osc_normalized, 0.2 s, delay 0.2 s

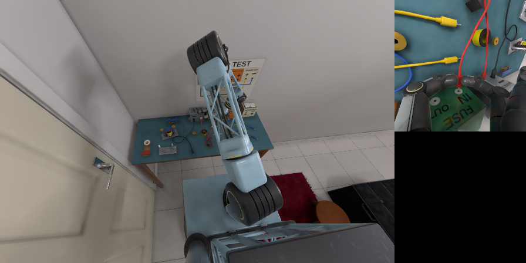R 649 -18 836, 0 54 -84, 2 84 54, 4, tips 0 -16 158, 30 126 156, 0 11 160, -30 126 156. Camera 12 195 1666, 55 -9 -83, -15 -99 0

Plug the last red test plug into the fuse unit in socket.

[0.014, 0.002, -0.001, 0.000, 0.000, 0.000, 1.00, 0.000, 0.000, 0.000, 0.000, 0.000, 0.000, 0.000, 0.000, 0.000, 0.000, 0.000, 0.000]
